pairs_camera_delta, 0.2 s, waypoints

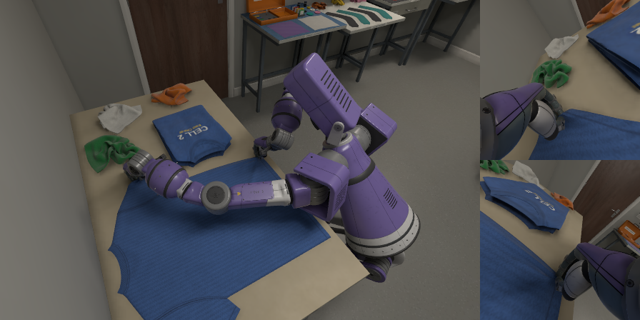R 88 -12 1226, -3 67 74, -48 -66 58, 0, tips 17 46 117, 20 60 122, 4 63 122, -12 68 122. L -408 77 1132, -4 67 74, 72 53 -44, 0, tips 17 -47 117, 21 -60 122, 4 -63 122, -12 -69 122. Base. Camera 1697, 2 -69 -73

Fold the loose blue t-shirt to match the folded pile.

R: position x=+1 y=+3 z=+0 rotation rx=-0.5 ry=+0.1 rz=-0.1 grip=-1 thumb thumb_x=+0 thumb_y=-1 thumb_z=+2 index index_x=+0 index_y=-5 index_z=+0 middle middle_x=+0 middle_y=-2 middle_z=+1 ring ring_x=+0 ring_y=-6 ring_z=+0 | L: position x=+2 y=+4 z=+1 rotation rx=-0.2 ry=+0.2 rz=-0.1 grip=+1 thumb thumb_x=+0 thumb_y=+1 thumb_z=+2 index index_x=-1 index_y=+3 index_z=+0 middle middle_x=+0 middle_y=+0 middle_z=+1 ring ring_x=+0 ring_y=+3 ring_z=+0 | base forward=+0 left=+0 turn_left=+0.0
